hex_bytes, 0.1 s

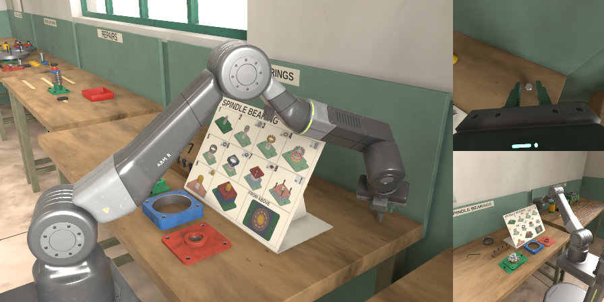R 386 529 945, 27 77 58, 91 0 -42, 30. Base. Camera 576, -1 37 93, 100 2 0

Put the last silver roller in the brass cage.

7DA801833800800800BAE800800800
